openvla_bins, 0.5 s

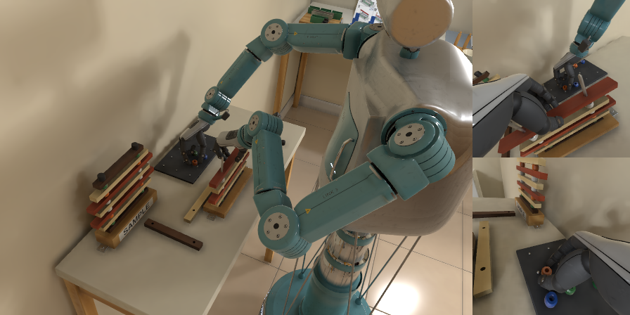R -142 10 1317, 8 98 20, -96 14 -26, 12, tips 16 28 125, 15 65 126, 6 43 74. L -13 -2 1157, 3 60 80, 92 30 -25, 18, tips 15 -30 124, 21 -62 125, 4 -63 125. Camera 892, 6 -76 -65

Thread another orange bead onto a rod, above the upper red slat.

128 128 129 128 128 128 0 128 138 125 130 117 125 128 128 126 128 132 131 128 128 128 71 127 138 130 128 118 130 128 122 129
